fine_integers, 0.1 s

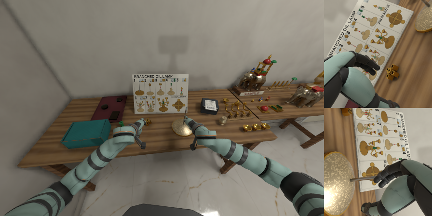R 557 -117 106, 58 -23 -78, 69 65 31, 42, tips 12 12 104, 18 66 105, 3 67 105. L 486 163 117, 29 11 -95, -94 21 -27, 67, tips 13 0 104, 18 -79 105, 4 -79 105. Base. Head 5 37. Camera 127 8 612, 74 8 -67, 9 -100 -1
55736,-11691,10622,10892,22194,643,4167,1217,1226,10428,1763,6624,10519,330,6681,10507,48556,16326,11695,-17958,21956,-1473,6663,1304,35,10405,1790,-7914,10472,375,-7862,10509,0,0,0,939,6373

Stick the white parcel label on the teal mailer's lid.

58137,-14408,10612,12665,21927,1104,4192,1223,1214,10428,1787,6633,10518,334,6627,10502,48568,16337,11681,-17966,21964,-1481,6642,1287,20,10404,1795,-7918,10469,378,-7808,10476,-2,-6,-3,956,6376
